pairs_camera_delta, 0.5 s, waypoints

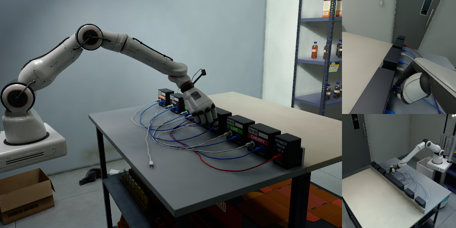R 191 52 1370, 38 83 41, 34 29 -90, 0, tips 19 55 175, 22 83 179, 9 64 89, -14 61 80, -31 59 72. Base. Camera 492, -4 -96 -28

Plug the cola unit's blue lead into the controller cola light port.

position x=+0 y=+0 z=+0 rotation rx=+0.2 ry=-0.5 rz=-0.5 thumb thumb_x=+0 thumb_y=+0 thumb_z=+0 index index_x=+0 index_y=+1 index_z=+0 middle middle_x=+0 middle_y=+0 middle_z=+0 ring ring_x=+0 ring_y=+0 ring_z=+0 little little_x=+1 little_y=+0 little_z=+0 | base forward=+0 left=+0 turn_left=+0.0
